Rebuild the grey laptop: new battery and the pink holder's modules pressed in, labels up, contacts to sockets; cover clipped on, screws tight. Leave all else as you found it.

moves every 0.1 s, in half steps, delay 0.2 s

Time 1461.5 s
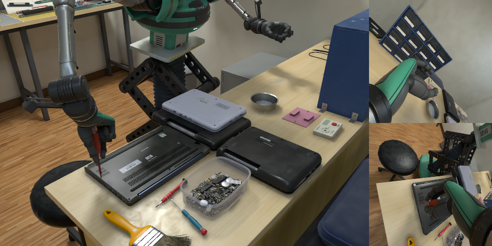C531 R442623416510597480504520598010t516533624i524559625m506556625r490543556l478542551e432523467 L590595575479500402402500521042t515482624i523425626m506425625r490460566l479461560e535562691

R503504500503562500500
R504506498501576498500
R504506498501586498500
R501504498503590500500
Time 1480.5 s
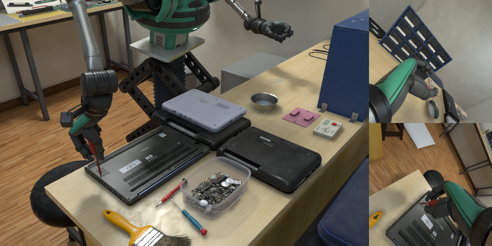C531 R441623416524597500414521547010t516533625i524559625m506556625r490543556l478542551e434519468 L590595575479500402402500521042t515482624i523425626m506425625r490460566l479461560e535562691

R503504503503586500500
R503506503501590498500
R503506503500586500500
R502504501503574500500
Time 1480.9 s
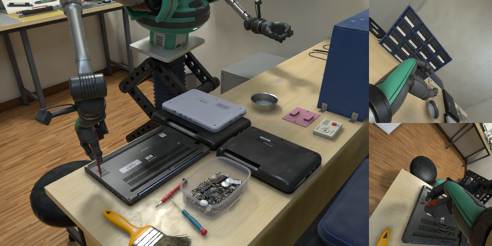C531 R442623416520597489449520584010t516533625i524559625m506556625r490543556l478542551e433522467 L590595575479500402402500521042t515482624i523425626m506425625r490460566l479461560e535562691

R502504501503558500500
R500504500501534498500
hold
hold
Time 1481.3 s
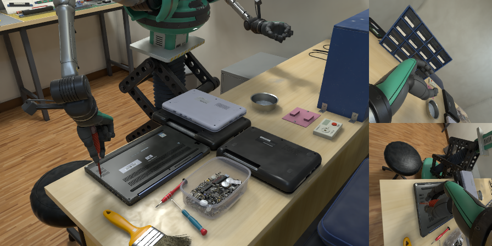C531 R442623416512597480499520598010t516533625i524559625m506556625r490543556l478542551e432523467 L590595575479500402402500521042t515482624i523425626m506425625r490460566l479461560e535562691

hold
R500504500502508501500
R501506498502524501500
R503504500500540500500
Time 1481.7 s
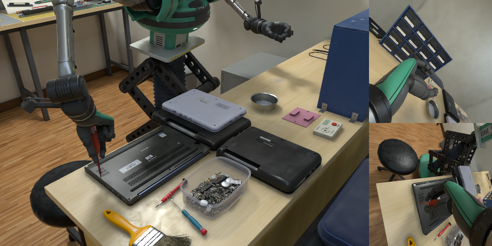C531 R442623416511597479504520598010t516533625i524559625m506556625r490543556l478542551e432523468 L590595575479500402402500521042t515482624i523425626m506425625r490460566l479461560e535562691

R503504500500556500500
R504506498500570500500
R504504498500582500500
R504504498500588500500
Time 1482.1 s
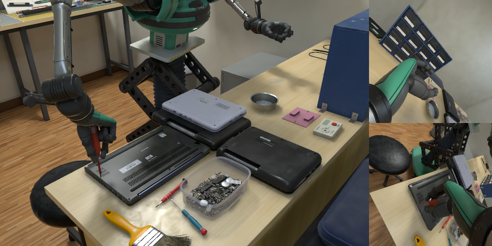C531 R442623416505597477530521593010t516533625i524559625m506556625r490543556l478542551e431522468 L590595575479500402402500521042t515482624i523425626m506425625r490460566l479461560e535562691

R503504497501588498500
R503504497501580498500
R501506498501568498500
R501506498500546500500
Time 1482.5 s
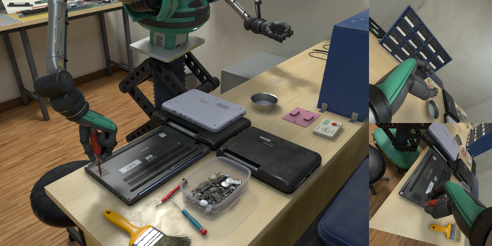C531 R442623416491597478577521560010t516533625i524559625m506556625r490543556l478542551e430517471 L590595575479500402402500521042t515482624i523425626m506425625r490460566l479461560e535562691

R500506500500522500500
hold
hold
R500506500501502498500
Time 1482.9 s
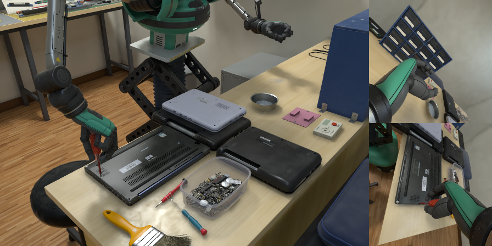C531 R442623416484597482593521530010t516533625i524559625m506556625r490543556l478542551e430514473 L590595575479500402402500521042t515482624i523425626m506425625r490460566l479461560e535562691

R502506501501516498500
R503506500502532501500
R503506497502548501500
R503504497501560498500
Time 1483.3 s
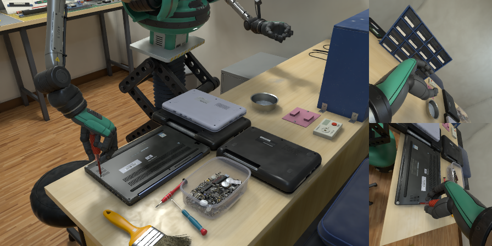C531 R442623416483597483595521525010t516533625i524559625m506556625r490543556l478542551e430514473 L590595575479500402402500521042t515482624i523425626m506425625r490460566l479461560e535562691

R503506497501574498500
R501506496502586501500
R500506497502590501500
R500504497500586500500
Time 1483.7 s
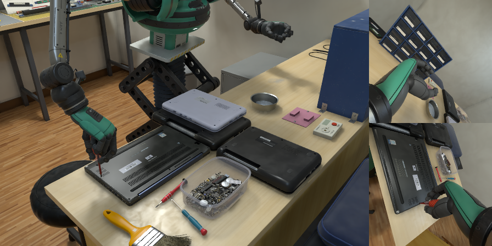C531 R443623415478597492597521484010t516533625i524559625m506556625r490543556l478542551e431510475 L590594575479500402402500521042t515482624i523425626m506425625r490460566l479461560e535562691

R500504497501574498500
R498506499501558498500
R500506500500534500500
hold
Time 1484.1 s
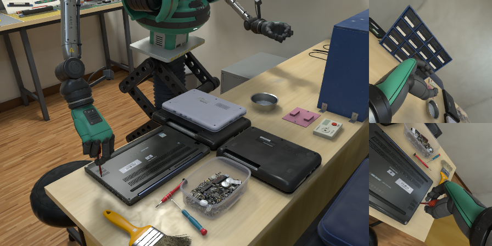C531 R443623415477597506571521432010t516533625i524559625m506556625r490543556l478542551e436504476 L590595575479500402402500521042t515482624i523425626m506425625r490460566l479461560e535562691

hold
hold
R502494501
R502484501501492498500
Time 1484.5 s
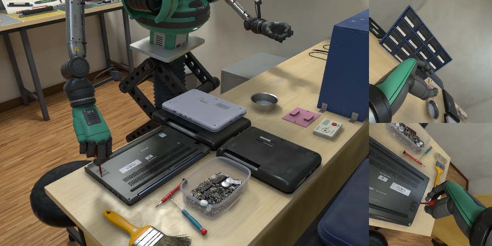C531 R442623415477597509560521423010t516533625i524559625m506556625r490543556l478542551e438503476 L590595575479500402402500521042t515482624i523425626m506425625r490460566l479461560e535562691

R503482500498454499500
R503490503498414499500
R501498506498394499500
R499500504498390499500
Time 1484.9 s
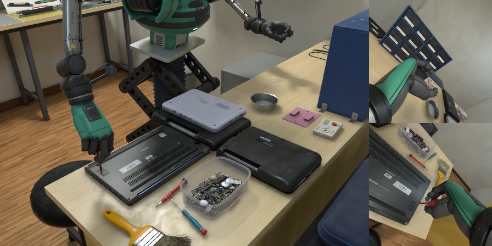C531 R443621415476597504575521438010t516533625i524559626m506557625r490543556l478542551e436502477 L590595575478500402402500522042t515482624i523425626m506425625r490460566l479461560e535562691

R498500506498388499500
R498500506500388500500
R496500505500388500500
R495500503500390500500
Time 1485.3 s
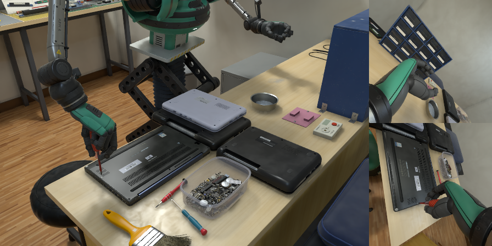C531 R443621415481597485597520511010t516533625i524559626m506557625r490543556l478542551e430509476 L590594575478500402402500522042t515482624i523425626m506425625r490460566l479461560e535562691

R494500501498390499500
R494500501498388499500
R494500501499388502500
R494500501499390502500
